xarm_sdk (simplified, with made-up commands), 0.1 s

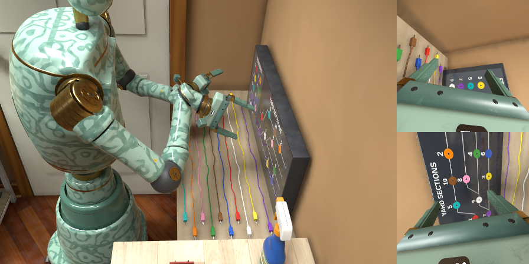R 548 -86 221, 90 -25 -35, -38 -9 -92, 110. L 504 264 154, 72 67 -14, 39 -23 89, 110. Base. Camera 257 -1037 1026, 11 74 -66, 99 -12 4
right.set_servo_cartesian([547.5, -85.9, 221.3, -110.7, -10.0, -101.8])
right.set_gripper_position(850)
left.set_servo_cartesian([503.6, 263.7, 153.5, 99.3, -25.8, 128.9])
left.set_gripper_position(850)
base.move(0.0, 0.0, 0.0)

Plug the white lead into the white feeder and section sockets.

right.set_servo_cartesian([543.9, -134.8, 197.9, -106.6, -12.9, -111.7])
left.set_servo_cartesian([503.5, 263.6, 153.6, 99.2, -25.8, 128.9])
base.move(-0.1, -0.2, 0.0)
